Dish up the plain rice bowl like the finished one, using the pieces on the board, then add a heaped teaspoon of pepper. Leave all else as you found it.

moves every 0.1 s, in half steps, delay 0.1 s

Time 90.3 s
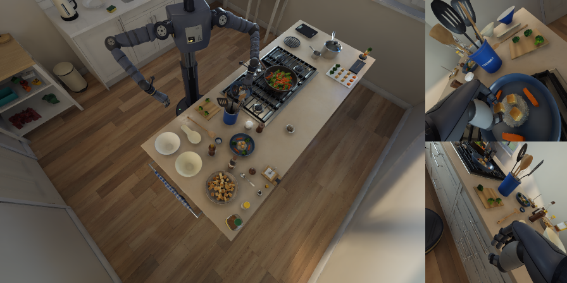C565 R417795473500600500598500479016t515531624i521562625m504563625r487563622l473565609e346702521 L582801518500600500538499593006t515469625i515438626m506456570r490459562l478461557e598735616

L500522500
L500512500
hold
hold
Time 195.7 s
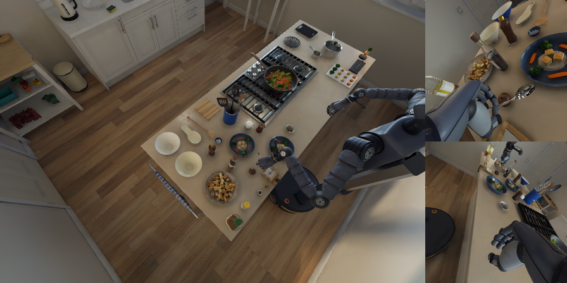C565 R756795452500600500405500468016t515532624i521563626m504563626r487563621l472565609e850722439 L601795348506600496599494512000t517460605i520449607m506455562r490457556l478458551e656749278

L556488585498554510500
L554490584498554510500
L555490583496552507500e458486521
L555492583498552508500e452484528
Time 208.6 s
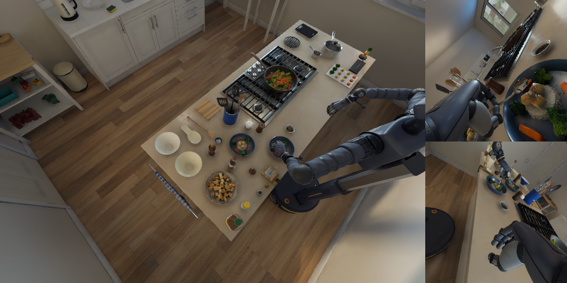C565 R756795451500600500405500468016t515532624i521563626m504563626r487563621l472565609e850722439 L629805382473588539508542410000t519460606i519449607m506455562r490457556l478458551e617707303

hold
hold
L506484510498504500500
L513470524496508499500
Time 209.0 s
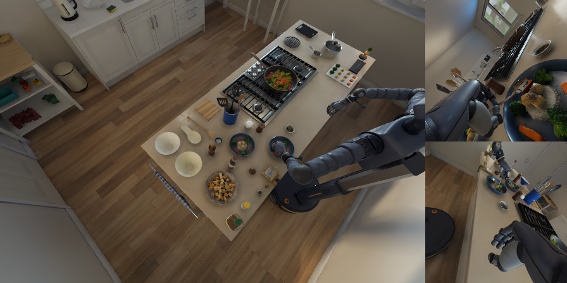C565 R756795452500600500405500468016t515532624i521563626m504563626r487563621l472565609e850722439 L629805382473588538507542409000t519461606i519449607m506455562r490457556l478458551e617706303

L528476556492518500500
L543488588489528502500
L550492604487532501500
L551492606485532501500
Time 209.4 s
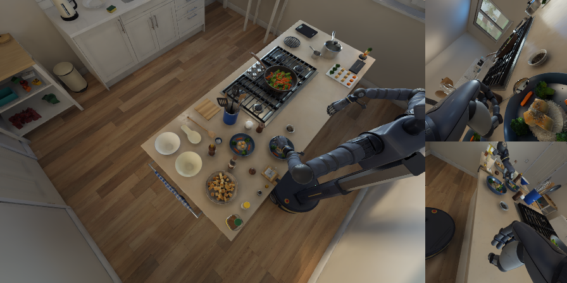C565 R757795451500600500405500468016t515532624i521563626m504563626r487563621l472565609e850722439 L636801396479591536493535407000t519461606i519449607m506455562r490457556l478458551e616711306

L552492604487532501500e490552561
L553492601487532501500
L551490600487530503500
L553492601488530506500
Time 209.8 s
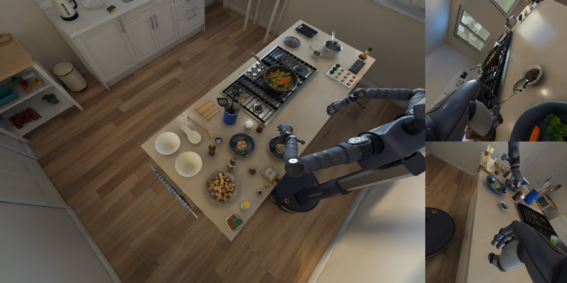C565 R756795451500600500405500468016t515532624i521563626m504563626r487563621l472565609e850722439 L648799419486594531470526408000t519461606i519449607m506455562r490457556l478458551e614721323

L547494591488530506500
L536496574491526504500
L522506548493516503500
L512518521t501485491
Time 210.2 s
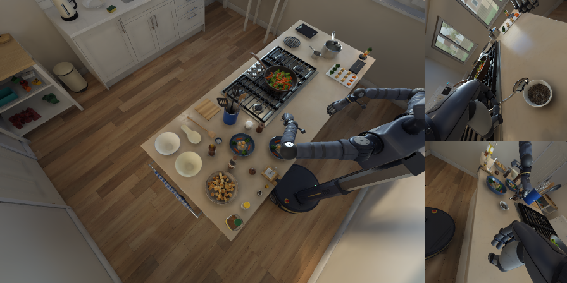C565 R757795452500600500405500468016t515532624i521563626m504563626r487563621l472565609e850722439 L657799438489596526450517415000t519461606i519449607m506455562r490457556l478458551e613720344

L505518505
hold
hold
hold
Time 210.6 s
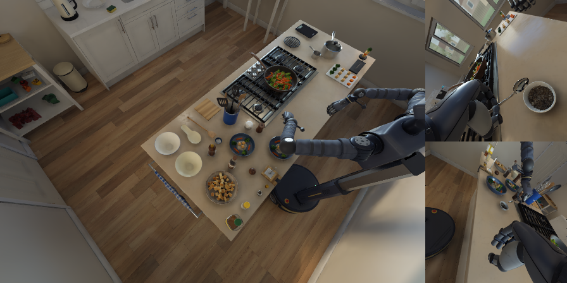C565 R756795451500600500405500468016t515532624i521563626m504563626r487563621l472565609e850722439 L658802438489596525450517415000t519460606i519449607m506455562r490457556l478458551e614722346

L501520504
L500542508499502498500
L502548511
L502544511498500500500
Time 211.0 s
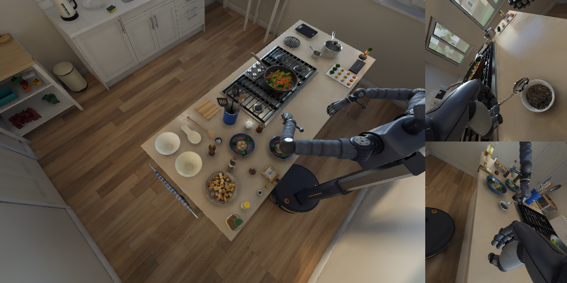C565 R756795452500600500405500468016t515532624i521563626m504563626r487563621l472565609e850722439 L658807440490596525450517415000t519460606i519449607m506455562r490457556l478458551e616726348

L503538507499500498500
L501530504
L500520498
L498512489
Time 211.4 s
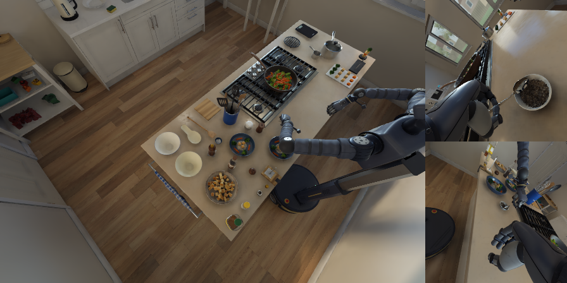C565 R756795452500600500405500468016t515532624i521563626m504563626r487563621l472565609e850722439 L658815441491597524450516415000t519460606i519449607m506455562r490457556l478458551e617730350

L496506483
L495502478
L495498478
L495500476
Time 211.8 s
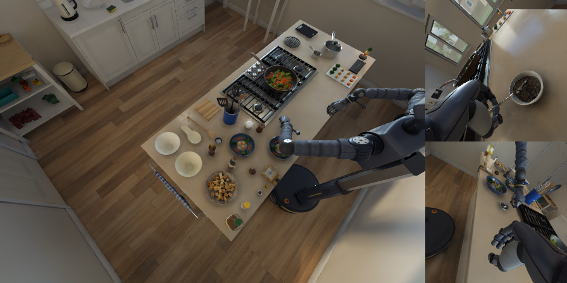C565 R756795452500600500405500468016t515532624i521563626m504563626r487563621l472565609e850722439 L658816437491597524450517415000t519460606i519449607m506455562r490457556l478458551e617730346

L493500476
L494500480498498500500
L496502489483496502500e494470527
L501504496470494507500e494448568
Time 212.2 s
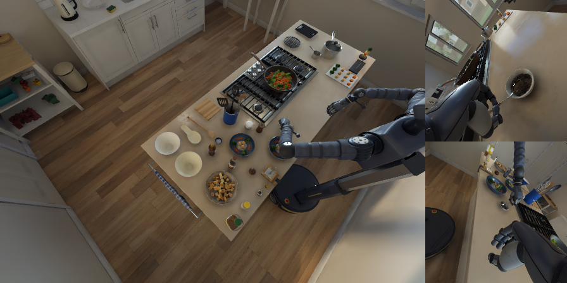C565 R756795451500600500405500468016t515532624i521563626m504563626r487563621l472565609e850722439 L656817432491597522451514414000t519460606i519449607m506455562r490457556l478458551e616728345

L499502504463492510500
L501504502461490509500
L500504502460490511500
L498504500460492511500
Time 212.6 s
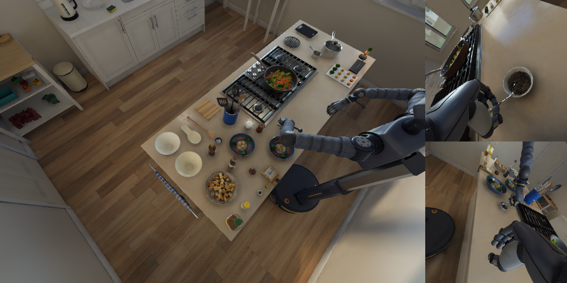C565 R756795452500600500405500468016t515532624i521563626m504563626r487563621l472565609e850722439 L656818432484598494456487411000t519460606i519449607m506455562r490457556l478458551e617717363

L500502498461492509500
L500502498461490509500
L500504500463490508500
L501504502463492508500
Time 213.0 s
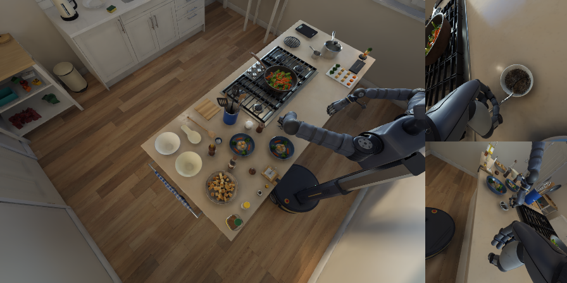C565 R756795452500600500405500468016t515532624i521563626m504563626r487563621l472565609e850722439 L655818430478590461465456417000t519460605i519449607m506455562r490457556l478458551e624713377

L502502500463492508500
L502502500463492508500
L500502500463492510500
L500502498465494510500
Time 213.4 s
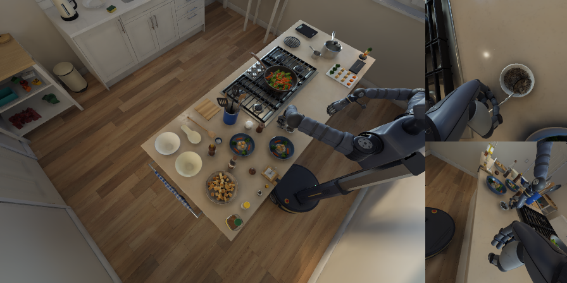C565 R756795452500600500405500468016t515532624i521563626m504563626r487563621l472565609e850722439 L655818429476576440472435429000t519460605i519449607m506455562r490457556l478458551e633716388

L502500500469494509500
L503496503473494510500
L504492507477494509500
L503492507478496505500
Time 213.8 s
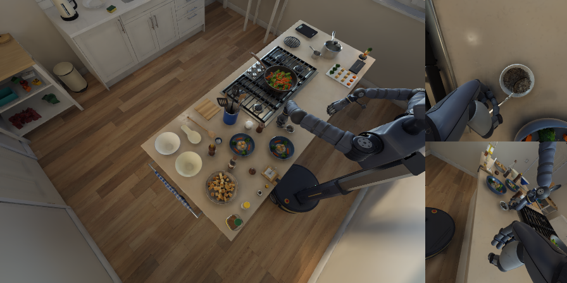C565 R756795452500600500405500468016t515532624i521563626m504563626r487563621l472565609e850722439 L656817429474558423481419445000t519460605i519449607m506455562r490457556l478458551e642720396

L503494507480496499500
L501496506482496498500
L499498506482498496500
L499498504483498494500
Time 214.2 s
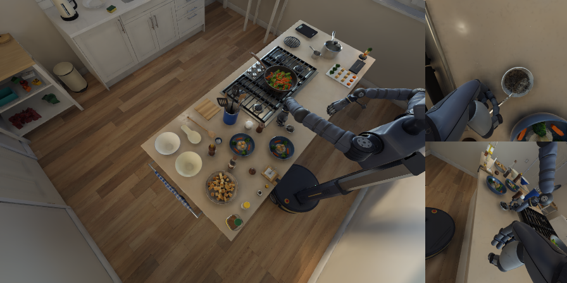C565 R756795452500600500405500468016t515532624i521563626m504563626r487563621l472565609e850722439 L656816430477546414482411457000t519460605i519449607m506455562r490457556l478458551e650726400

L500496502485498494500
L500496502485500492500
L499496504486500491500
L499496504486500491500
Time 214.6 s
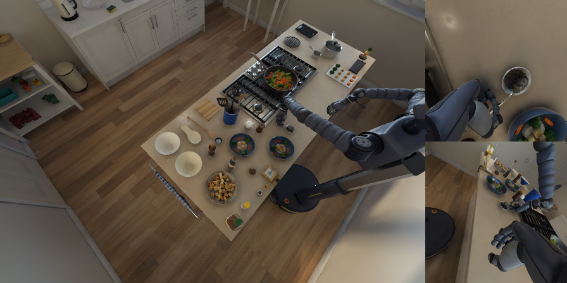C565 R756795452500600500405500468016t515532624i521563626m504563626r487563621l472565609e850722439 L656815431480537409477408468000t519460605i519449607m506455562r490457556l478458551e659732403

L501488502486500491500
L503474503488500489500e564524509
L503460503492500490500e513496505
L500456502496500493500e457470498
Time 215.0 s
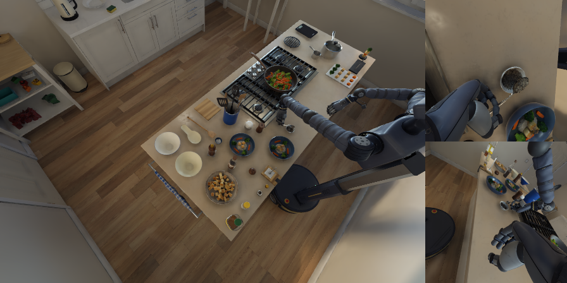C565 R757795452500600500405500468016t515532624i521563626m504563626r487563621l472565609e850722439 L657810432483530406470408476000t519460605i519449607m506455562r490457556l478458551e669736405

L497456503
L498456501
L500462502499500498500
L502478500
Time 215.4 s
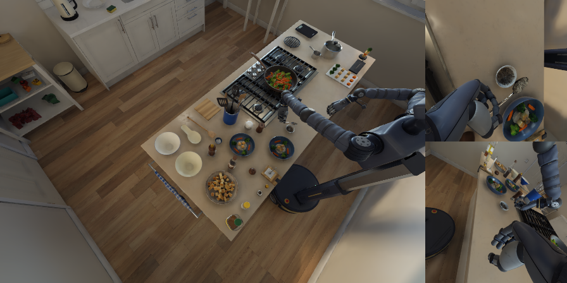C565 R756795451500600500405500468016t515532624i521563626m504563626r487563621l472565609e850722439 L657800432483529406467408478000t519460605i519449607m506455562r490457556l478458551e658729404

hold
hold
hold
hold
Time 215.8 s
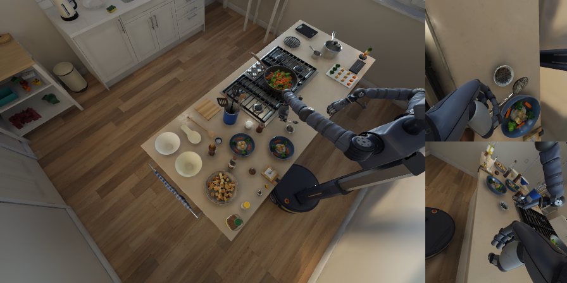C565 R757795452500600500405500468016t515532624i521563626m504563626r487563621l472565609e850722439 L657799432484528406467408478000t519460605i519449607m506455562r490457556l478458551e658729404

L494502490500496500500
L488502479500492500500t500486491
L480500462500486498500
L473498447501482496500
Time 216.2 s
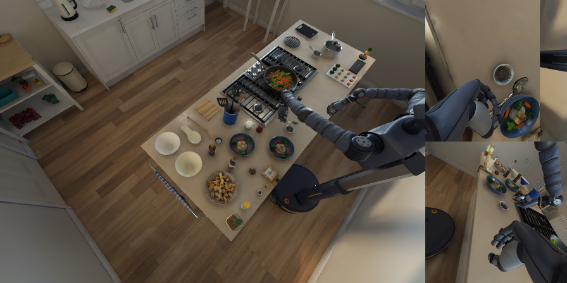C565 R757795452500600500405500468016t515532624i521563626m504563626r487563621l472565609e850722439 L655799428489528405468408476000t518460605i519449607m506455562r490457556l478458551e650727399

L464500432501476496500e410482436
L458502423499474498500
L459502419499472498500
L461500419499472496500
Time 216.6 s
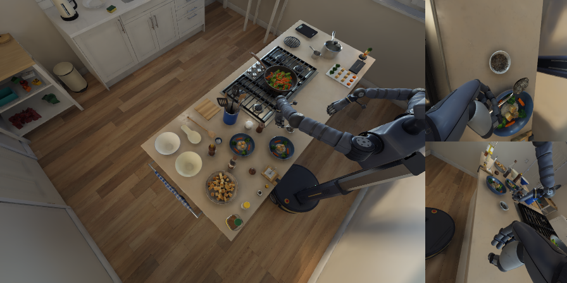C565 R756795452500600500405500468016t515532624i521563626m504563626r487563621l472565609e850722439 L648800414505528404470409472000t518460605i519449607m506455562r490457556l478458551e631724383

L459500419499472496500
L460500417499472496500
L459500419500472498500e452482413
L460500423500474498500e462480417
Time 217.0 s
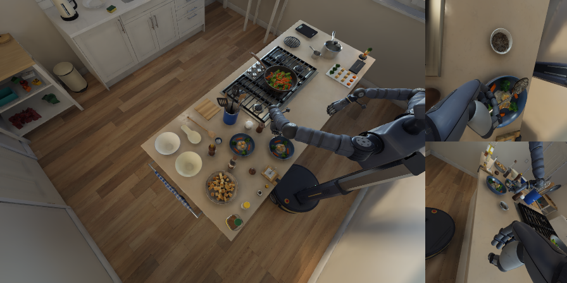C565 R756795452500600500405500468016t515532624i521563626m504563626r487563621l472565609e850722439 L641800396526528407474410466000t518460605i519449607m506455562r490457556l478458551e619721363

L466500433501478496500e472486426
L472502442499480496500
L476502451499484498500
L480500461500488500500
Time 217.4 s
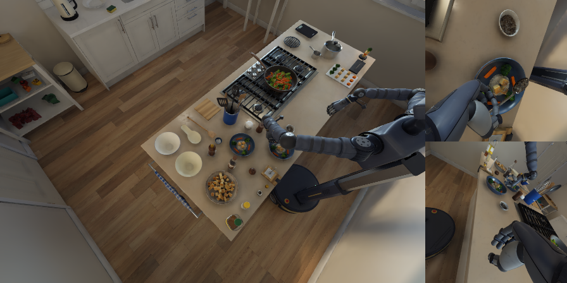C565 R756795451500600500405500468016t515532624i521563626m504563626r487563621l472565609e850722439 L634800382542527413479410462000t518460605i519449607m506455562r490457556l478458551e614719349

L486500472500492500500
L490500479500494498500
hold
L499500498
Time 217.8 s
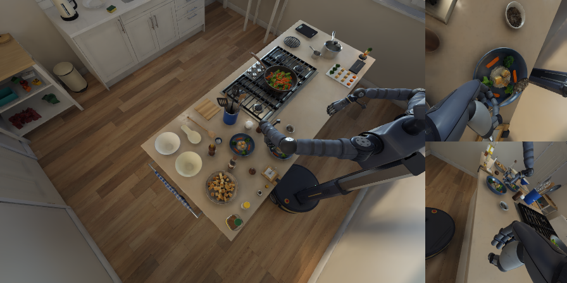C565 R756795452500600500405500468016t515532624i521563626m504563626r487563621l472565609e850722439 L632800376547527416480410460000t518461605i519449607m506455562r490457556l478458551e613718344

hold
hold
hold
hold
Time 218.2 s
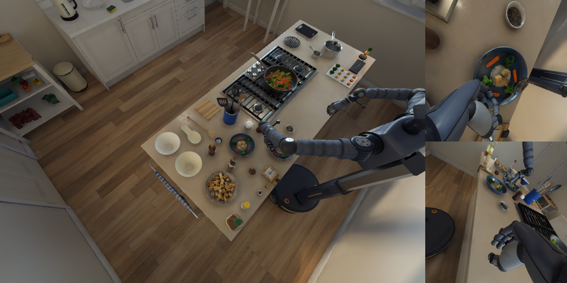C565 R756795452500600500405500468016t515532624i521563626m504563626r487563621l472565609e850722439 L632800376547527416480410460000t518461605i519449607m506455562r490457556l478458551e613718344

L498502500513498515500
L498506501527496533500
L498506501532496538500
L500506502533498536500
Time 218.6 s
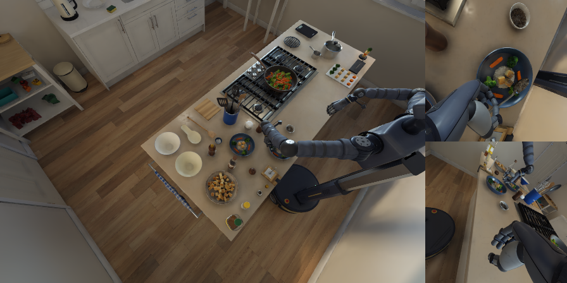C565 R756795452500600500405500468016t515532624i521563626m504563626r487563621l472565609e850722439 L631802377543544421495414449000t518461605i519449607m506455562r490457556l478458551e611714335

L500506502535500537500
L499506504535502535500
L499506504538504531500
L500504502543506528500
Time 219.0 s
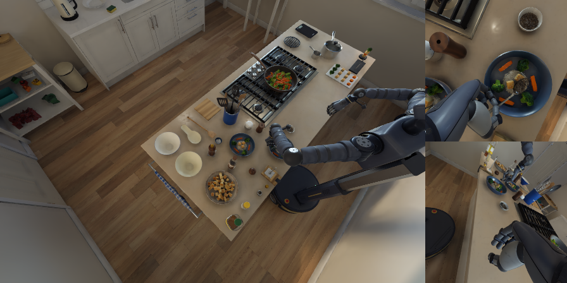C565 R756795452500600500405500468016t515532624i521563626m504563626r487563621l472565609e850722439 L630804378526573437516432428000t518461605i519449607m506455562r490457556l478458551e612709322

L500504500545508527500
L500504500546508525500
L500504500546508523500
L500504502546508521500
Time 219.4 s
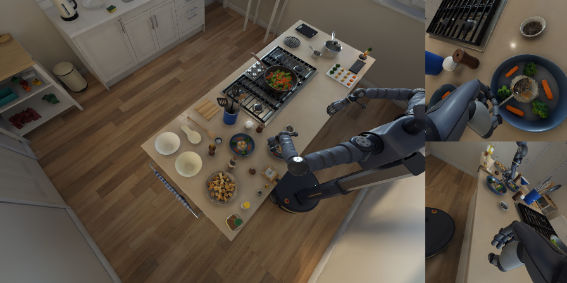C565 R756795451500600500405500468016t515532624i521563626m504563626r487563621l472565609e850722439 L629806379507593464522464409000t518461605i519449607m506455562r490457556l478458551e615706309

L500502500541508518500
L500500498535508516500
L500498498533506516500
L500498498532506514500
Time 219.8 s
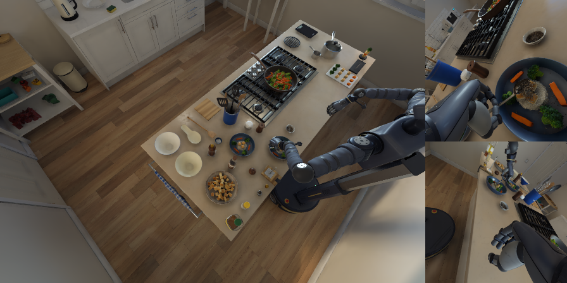C565 R756795452500600500405500468016t515532624i521563626m504563626r487563621l472565609e850722439 L629806380491600496519498402000t518461605i519449607m506455562r490457556l478458551e617704302

L499498498532506514500
L500498500532506514500
L500498500534506514500
L500498500537508517500
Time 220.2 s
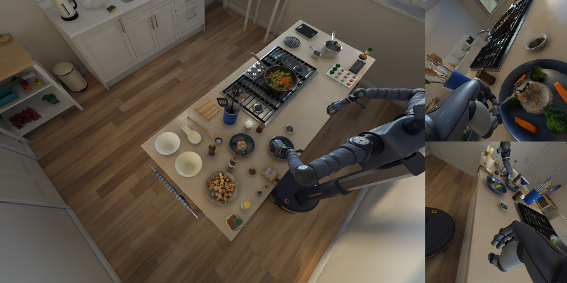C565 R756795452500600500405500468016t515532624i521563626m504563626r487563621l472565609e850722439 L629806381483597517514519403000t518461605i519449607m506455562r490457556l478458551e618704301

L504496501534508514500
L504498501519506506500
L502498500508502502500
hold
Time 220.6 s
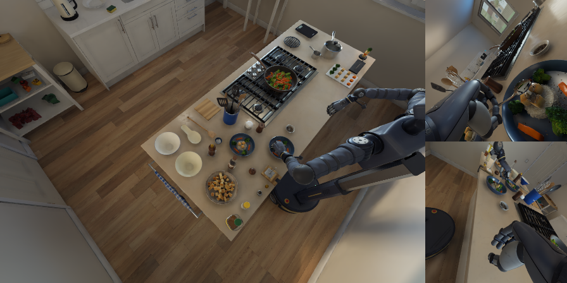C565 R756795452500600500405500468016t515532624i521563626m504563626r487563621l472565609e850722439 L629805381476590536508538408000t518461605i519449607m506455562r490457556l478458551e617706303

hold
hold
hold
L500490500
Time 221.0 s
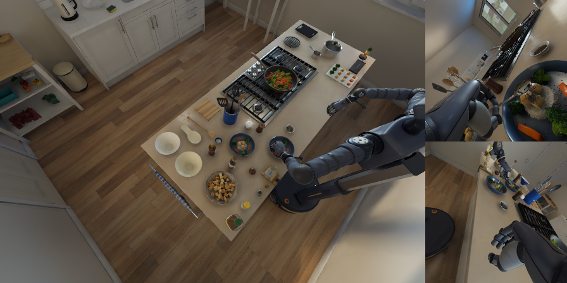C565 R756795452500600500405500468016t515532624i521563626m504563626r487563621l472565609e850722439 L629805381476590536508539408000t517461605i519449607m506455562r490457556l478458551e617706303

L500478500
L500466500
L500456498
L494442490
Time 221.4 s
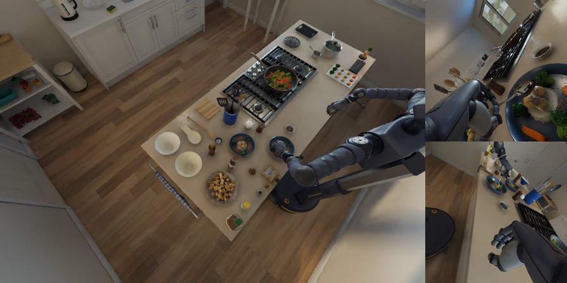C565 R756795452500600500405500468016t515532624i521563626m504563626r487563621l472565609e850722439 L629800381476590536508539408000t517461605i519449607m506455562r490457556l478458551e619701297

L486434482499494498500
L480452473496474493500
L473480465495456486500
L464498459495448485500e512490482
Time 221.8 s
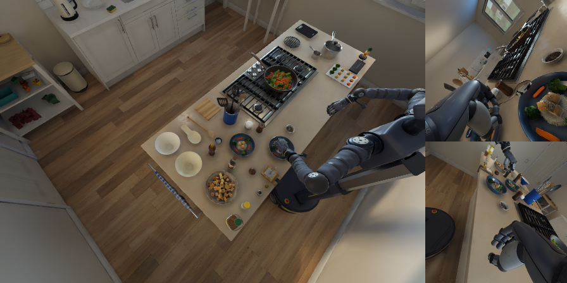C565 R757795451500600500405500468016t515532624i521563626m504563626r487563621l472565609e850722439 L624789375475592529526536410000t517461605i519449607m506455562r490457556l478458551e625693288

L458504453493446486500e512494484
L454504450493446486500
L454502450493446486500
L453502454493446486500
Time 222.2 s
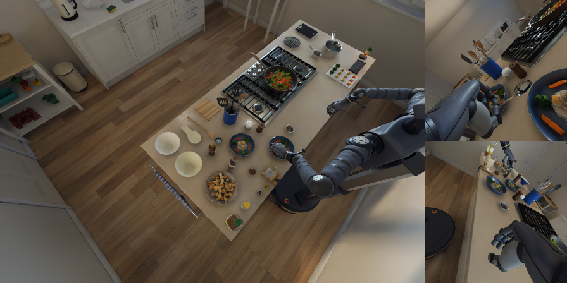C565 R756795452500600500405500468016t515532624i521563626m504563626r487563621l472565609e850722439 L615789364477596515564527428000t517461605i519449607m506455562r490457556l478458551e627691285

L453506456493446484500
L451510454491446484500
L451510454493448486500
L453512448499448485500
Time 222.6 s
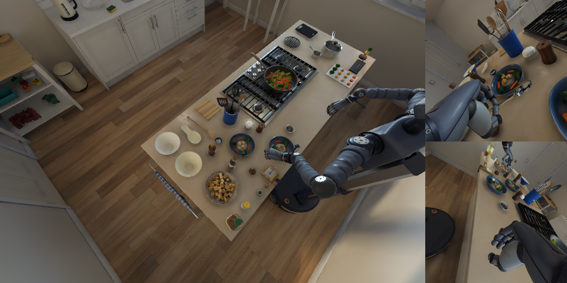C565 R756795452500600500405500468016t515532624i521563626m504563626r487563621l472565609e850722439 L606791355484599503587516454000t517461605i519449607m506455562r490457556l478458551e628691285

L454514442505446487500
L457514439507446487500
L460516435509446486500
L462520434509446486500
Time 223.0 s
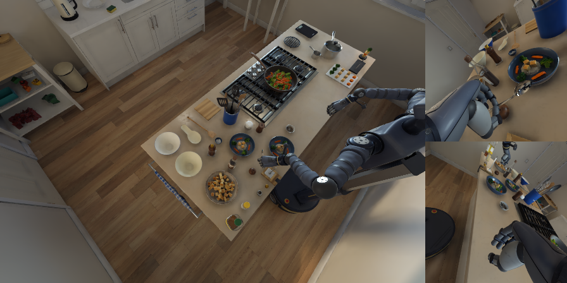C565 R756795452500600500405500468016t515532624i521563626m504563626r487563621l472565609e850722439 L596794342494600503600506493000t517461605i519449607m506455562r490457556l478458551e629690283

L462522434509446488500
L461522438509446488500
L462524442508448485500e501506496
L469524450508448485500
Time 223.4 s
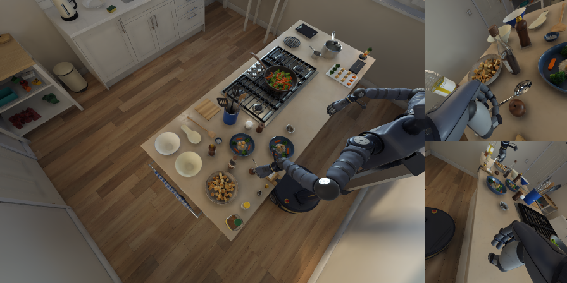C565 R756795452500600500405500468016t515532624i521563626m504563626r487563621l472565609e850722439 L587800327503599510592493538000t517461605i519449607m506455562r490457556l478458551e630690282

L473530459507450487500
L476552464506466493500
L477574466503486497500
L487576478
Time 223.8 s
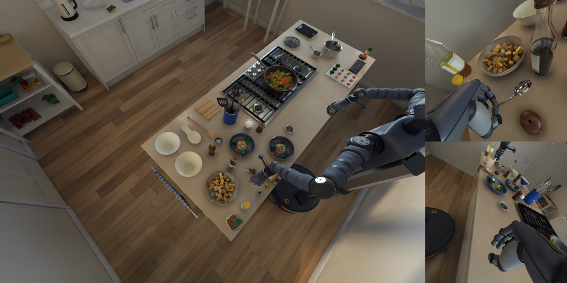C565 R757795452500600500405500468016t515532624i521563626m504563626r487563621l472565609e850722439 L582809319506599516579486560000t517461605i519449607m506455562r490457556l478458551e625695288

L496564493
L500546500498500501500
L502530500
L502518500
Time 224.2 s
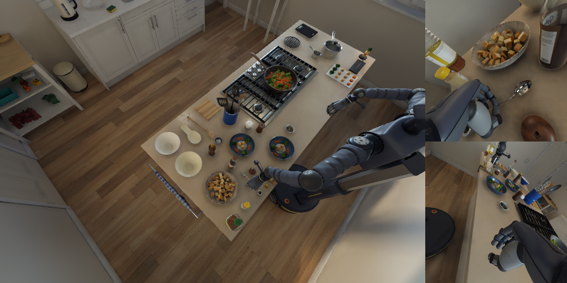C565 R756795452500600500405500468016t515532624i521563626m504563626r487563621l472565609e850722439 L581822317506599516579486560000t517461605i519449607m506455562r490457556l478458551e620701296

L502510500
L500506500
hold
hold
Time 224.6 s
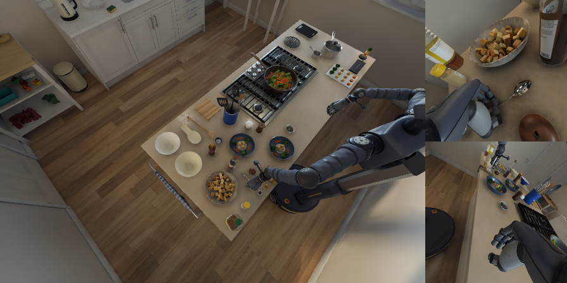C565 R756795452500600500405500468016t515532624i521563626m504563626r487563621l472565609e850722439 L581824317506599515579486560000t517461605i519449607m506455562r490457556l478458551e619702297

hold
Lt501492496i502508494
Lt500500499i500501500
Lt500502500i500499500
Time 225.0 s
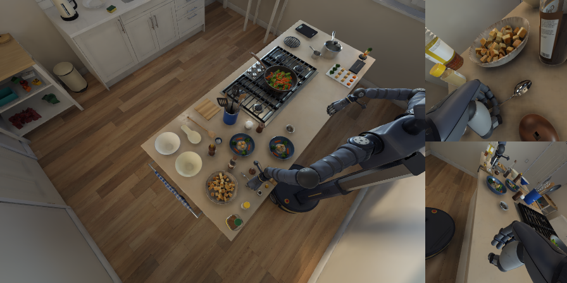C565 R756795452500600500405500468016t515532624i521563626m504563626r487563621l472565609e850722439 L581824317505599515579486560000t517461606i519449607m506455562r490457556l478458551e619702297

Lt500503500i500497500
Lt500503501i500496500
Lt500507501i499490500m500501503r500501502l500501501
Lt500509501i498490501m500501507r500503503l501503503
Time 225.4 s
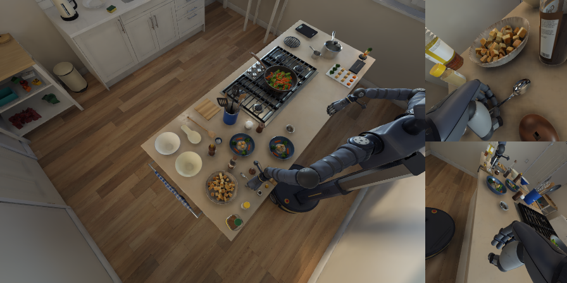C565 R756795452500600500405500468016t515532624i521563626m504563626r487563621l472565609e850722439 L581824317506599515579486560001t517466606i519443607m506456563r490457556l478459551e619702297

Lt500505500m500501509r500501505l500502505
Lr500501503l500501503
Li499497501m500500505r500500502l500500502
L500496500m500500502r500500502l501500502
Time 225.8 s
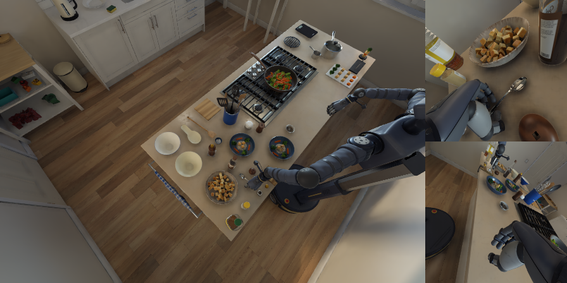C565 R757795452500600500405500468016t515532624i521563626m504563626r487563621l472565609e850722439 L581824317505599515579486560009t517471606i518436607m506457572r490459561l478461555e619702297

L500488500m500500502r500500502
L500474500r500500502
L500458500i500501500r500500502l500500502
L500440500r500500502
